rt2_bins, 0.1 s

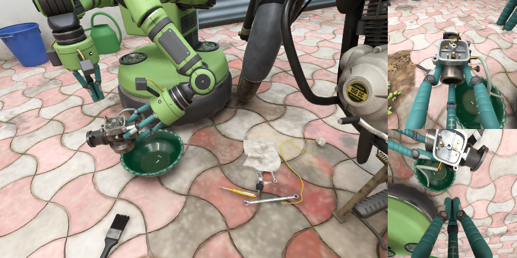R 525 107 343, 0 3 -100, 100 6 0, 6. L 545 221 269, 59 -66 -47, -49 -75 44, 46. Camera 832 584 631, -65 -39 -65, -46 89 -7

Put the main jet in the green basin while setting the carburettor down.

0 126 129 123 129 126 130 255 136 145 131 128 128 142 164
